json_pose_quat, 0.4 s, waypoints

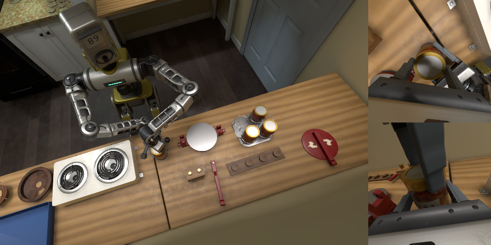R 468 142 68, 93 31 -21, 32 -95 0, 77. L 461 141 121, 0 0 -100, -72 -69 0, 73. Base. Camera 796 304 1030, -45 1 -89, 21 97 -9
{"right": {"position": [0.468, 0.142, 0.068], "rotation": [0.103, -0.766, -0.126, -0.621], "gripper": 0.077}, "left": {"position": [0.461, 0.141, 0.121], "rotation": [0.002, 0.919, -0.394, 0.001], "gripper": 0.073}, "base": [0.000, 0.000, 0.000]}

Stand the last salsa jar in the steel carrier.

{"right": {"position": [0.469, 0.143, 0.068], "rotation": [0.109, -0.765, -0.135, -0.620], "gripper": 0.110}, "left": {"rotation": [0.002, 0.915, -0.404, 0.000], "gripper": 0.060}}
